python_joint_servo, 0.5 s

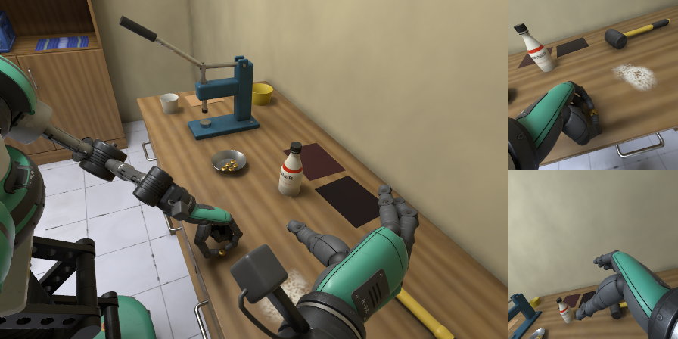R joints 19 50 30 106 -80 58 -152, 515 -359 1188, 38 87 -32, 90 -25 36, 96, tips 15 -12 123, 21 106 124, 4 106 125, -13 107 122, -28 104 102. L joints 44 7 -63 108 6 -86 83, 439 -143 870, 3 -41 -91, -100 -9 1, 5, tips 18 -31 107, 18 -60 108, 7 -44 67, -10 -40 60, -21 -40 54. Torso joints 237. Camera 299 -540 1454, 36 69 -63, 91 -42 5
right.servo_j([0.324, 0.872, 0.517, 1.858, -1.400, 1.017, -2.646])
right.gripper.move(0.096)
right.move_thumb(0.015, -0.012, 0.123)
right.move_index(0.021, 0.106, 0.124)
right.move_middle(0.004, 0.106, 0.125)
right.move_ring(-0.013, 0.107, 0.122)
right.move_little(-0.028, 0.104, 0.102)
left.servo_j([0.761, 0.127, -1.095, 1.891, 0.110, -1.501, 1.442])
left.gripper.move(0.005)
left.move_thumb(0.018, -0.031, 0.107)
left.move_index(0.018, -0.060, 0.108)
left.move_middle(0.007, -0.044, 0.067)
left.move_ring(-0.010, -0.040, 0.060)
left.move_little(-0.021, -0.040, 0.054)
torso.move(0.237)

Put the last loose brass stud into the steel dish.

right.servo_j([0.322, 0.871, 0.518, 1.858, -1.400, 1.017, -2.648])
left.servo_j([0.818, 0.289, -0.909, 1.976, 0.314, -1.653, 1.316])
left.gripper.move(0.002)
left.move_thumb(0.018, -0.033, 0.105)
left.move_index(0.019, -0.056, 0.107)
left.move_middle(0.007, -0.044, 0.068)
left.move_ring(-0.010, -0.041, 0.060)
left.move_little(-0.021, -0.041, 0.054)
